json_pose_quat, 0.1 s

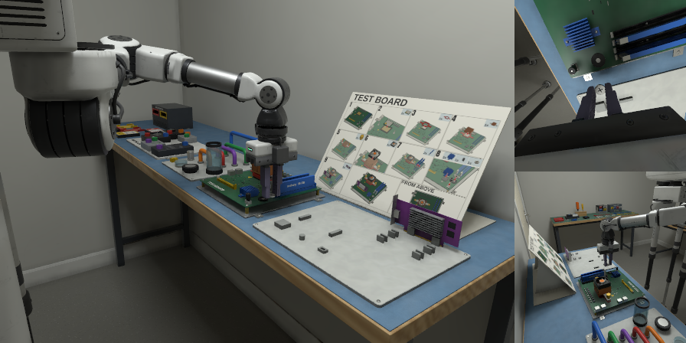R 644 51 56, 0 -1 -100, 100 -6 0, 18. Base. Camera 147 -606 353, 55 79 -29, 82 -57 1
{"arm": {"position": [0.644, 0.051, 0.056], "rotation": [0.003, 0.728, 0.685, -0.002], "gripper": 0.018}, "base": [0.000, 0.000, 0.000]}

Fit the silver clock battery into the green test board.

{"arm": {"position": [0.652, 0.088, 0.050], "rotation": [-0.001, 0.712, 0.702, -0.002], "gripper": 0.000}}
